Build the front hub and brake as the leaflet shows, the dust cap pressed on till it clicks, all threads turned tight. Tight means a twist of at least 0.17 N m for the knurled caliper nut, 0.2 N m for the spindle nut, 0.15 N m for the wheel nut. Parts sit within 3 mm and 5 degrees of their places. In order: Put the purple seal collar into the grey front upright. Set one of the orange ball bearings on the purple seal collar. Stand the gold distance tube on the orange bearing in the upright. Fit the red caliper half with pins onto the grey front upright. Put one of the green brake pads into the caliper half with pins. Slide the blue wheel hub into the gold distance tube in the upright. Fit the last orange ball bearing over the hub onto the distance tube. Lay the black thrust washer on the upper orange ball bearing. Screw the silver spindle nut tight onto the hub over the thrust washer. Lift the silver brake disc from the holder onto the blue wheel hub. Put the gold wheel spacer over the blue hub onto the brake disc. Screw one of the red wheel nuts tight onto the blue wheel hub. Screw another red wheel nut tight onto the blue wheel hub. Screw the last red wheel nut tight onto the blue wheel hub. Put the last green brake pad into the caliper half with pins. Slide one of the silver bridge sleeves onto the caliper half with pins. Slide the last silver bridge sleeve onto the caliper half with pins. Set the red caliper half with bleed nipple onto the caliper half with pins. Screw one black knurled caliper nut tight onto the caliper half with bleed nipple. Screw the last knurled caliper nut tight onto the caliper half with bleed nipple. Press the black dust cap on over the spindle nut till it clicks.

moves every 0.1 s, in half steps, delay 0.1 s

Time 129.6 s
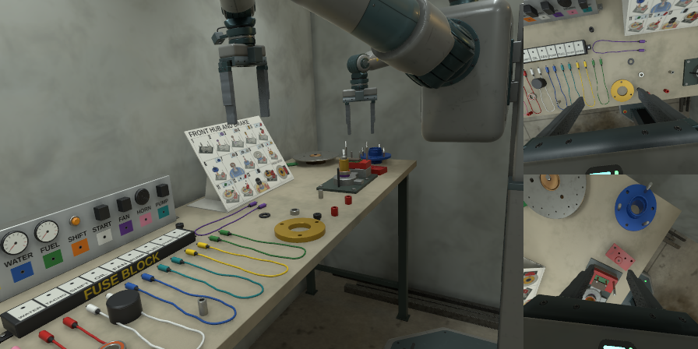C514 R595561618500600499597500477077e677483639 L490524479500600500556500583128e497450394

R566536597502448500500e571532479
R566538597502448500500
R566538597502450500500
R563536591502452500500
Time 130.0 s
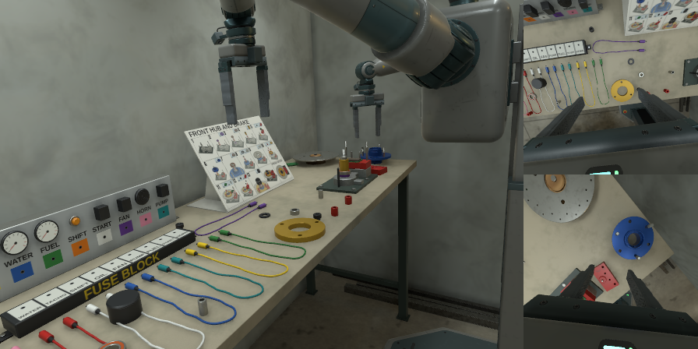C514 R607568636500600499600501508077e691489635 L490524479500600500556500583128e497450394

R558532582502456498500
R546524566502464498500
R532518548502474500500
R519510527502486500500
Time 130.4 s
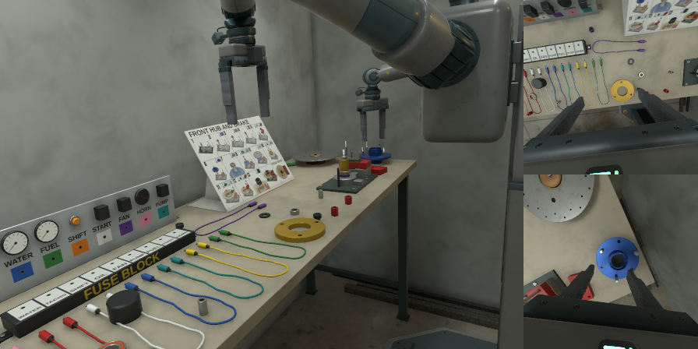C514 R617574651500600499594500535077e699494632 L490524479500600500556500583128e497450394

R509502511502494500500
hold
hold
hold
